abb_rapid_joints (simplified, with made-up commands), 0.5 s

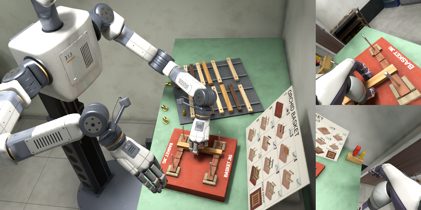R joints 106 61 -93 102 -105 71 -136, 600 -302 428, 0 0 -100, 100 0 0, 96, tips 15 -12 123, 21 106 124, 4 106 125, -13 107 122, -28 104 102. L joints 37 20 -40 74 66 -72 -54, 562 78 80, -1 0 -100, -17 98 0, 25, tips 14 -27 124, 23 -67 126, 6 -67 125, -10 -40 60, -22 -40 54. Torso joints 840. Base. Camera 968 -679 1198, -43 57 -70, 86 49 -12
T_ROB_R: MoveAbsJ [106.2,60.8,-93.3,101.9,-105.0,71.4,-136.0], v10, fine, tool0;
T_ROB_R: g_MoveTo 96.0;
T_ROB_R: Set_thumb [15.0,-12.0,123.1];
T_ROB_R: Set_index [21.1,105.6,124.2];
T_ROB_R: Set_middle [4.0,106.3,125.3];
T_ROB_R: Set_ring [-12.5,106.7,121.6];
T_ROB_R: Set_little [-28.1,104.4,102.2];
T_ROB_L: MoveAbsJ [36.5,20.0,-39.7,74.4,66.1,-71.6,-54.4], v10, fine, tool0;
T_ROB_L: g_MoveTo 25.4;
T_ROB_L: Set_thumb [14.4,-26.9,124.1];
T_ROB_L: Set_index [23.2,-67.5,125.6];
T_ROB_L: Set_middle [6.0,-67.0,125.0];
T_ROB_L: Set_ring [-9.9,-40.3,60.1];
T_ROB_L: Set_little [-21.7,-40.4,53.7];
Set_torso [840.0];
Set_base [0.0,0.0,0.0];

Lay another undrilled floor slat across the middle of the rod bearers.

T_ROB_R: MoveAbsJ [106.2,60.7,-93.3,102.0,-105.0,71.5,-135.9], v10, fine, tool0;
T_ROB_L: MoveAbsJ [35.7,22.9,-38.0,79.4,65.5,-72.4,-49.2], v50, fine, tool0;
T_ROB_L: g_MoveTo 26.6;
T_ROB_L: Set_thumb [14.5,-26.6,124.1];
T_ROB_L: Set_index [23.1,-67.7,125.6];
T_ROB_L: Set_middle [5.9,-66.6,125.0];
T_ROB_L: Set_ring [-9.9,-40.6,64.5];
T_ROB_L: Set_little [-20.8,-38.9,58.9];
Set_base [0.1,-0.2,0.0];
